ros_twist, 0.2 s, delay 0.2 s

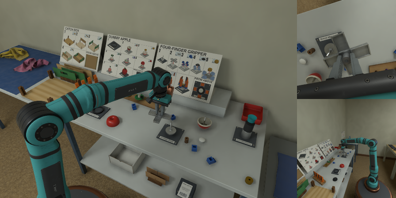R 479 490 145, 0 0 -100, -93 36 0, 21. Base. Camera 563 -353 891, -13 78 -61, 99 15 -3

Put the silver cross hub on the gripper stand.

twist: {linear: {x: 0.029, y: -0.011, z: -0.072}, angular: {x: 0.00, y: 0.02, z: -0.06}}
gripper: {position: 0.000}
cmd_vel: {linear: {x: 0.000, y: 0.000}, angular: {z: 0.00}}
